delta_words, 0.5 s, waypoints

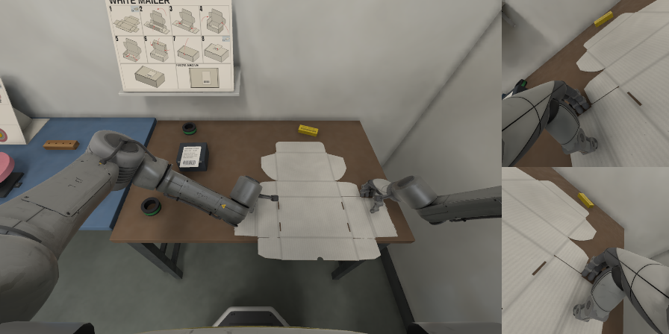R 458 759 424, 0 99 -12, 1 12 99, 59, tips 12 13 134, 25 89 136, 6 89 135, -11 89 131. L 4 759 426, 1 99 -11, 0 -11 -99, 60, tips 12 -13 134, 25 -90 136, 6 -88 135, -11 -90 132. Base. Head 0 52. Camera 779, 0 79 62, 100 0 0

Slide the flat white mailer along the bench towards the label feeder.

R left 75 near 10 tipaway 0 close 1t500500500i500500500m500499500r500500500 L left 76 down 2 near 10 tipnear 1 open 1t500500500i500500500m501500500r500500500 E500500
